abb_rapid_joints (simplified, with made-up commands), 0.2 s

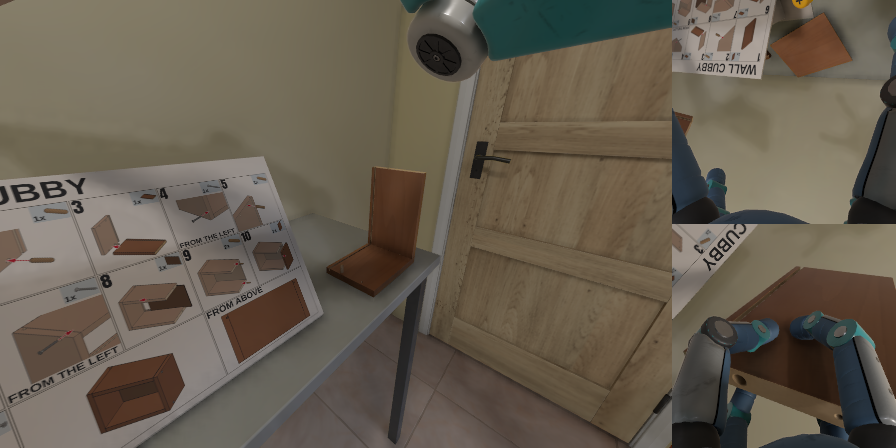R joints 83 37 -35 120 64 -88 66, 436 -6 460, 59 56 -59, 62 16 77, 19, tips 0 -14 122, 15 0 123, 0 18 123, -18 0 122. L joints 65 106 -44 122 122 -63 -13, 396 329 383, 38 -44 -82, -53 63 -58, 126, tips 0 83 118, 99 0 106, 0 -83 117, -95 0 109. Torso joints 503. Base. Head -35 22. Camera 152 -54 314, 76 -54 -38, -58 -81 0
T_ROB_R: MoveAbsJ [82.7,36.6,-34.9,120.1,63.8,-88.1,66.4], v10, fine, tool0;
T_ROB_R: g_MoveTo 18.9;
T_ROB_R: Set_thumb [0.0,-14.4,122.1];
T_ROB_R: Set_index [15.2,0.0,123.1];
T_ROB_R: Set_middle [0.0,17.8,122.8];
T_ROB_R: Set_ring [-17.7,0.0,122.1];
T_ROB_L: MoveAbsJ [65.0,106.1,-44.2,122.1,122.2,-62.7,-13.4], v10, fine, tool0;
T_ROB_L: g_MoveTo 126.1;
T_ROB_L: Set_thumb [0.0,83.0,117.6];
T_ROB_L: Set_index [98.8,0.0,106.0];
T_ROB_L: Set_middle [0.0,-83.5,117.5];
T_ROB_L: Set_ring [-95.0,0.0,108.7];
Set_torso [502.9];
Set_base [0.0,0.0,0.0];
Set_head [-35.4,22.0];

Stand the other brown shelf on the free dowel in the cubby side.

T_ROB_R: MoveAbsJ [83.3,39.9,-35.2,120.0,66.8,-88.2,56.6], v100, fine, tool0;
T_ROB_R: g_MoveTo 3.9;
T_ROB_R: Set_thumb [1.0,9.4,106.2];
T_ROB_R: Set_index [-15.3,7.0,102.1];
T_ROB_R: Set_middle [4.0,-19.1,92.8];
T_ROB_R: Set_ring [18.3,8.0,92.1];
T_ROB_L: Set_thumb [0.0,83.0,117.1];
T_ROB_L: Set_middle [0.0,-83.7,117.4];
T_ROB_L: Set_ring [-97.9,0.0,105.9];
Set_base [-0.1,0.0,0.0];
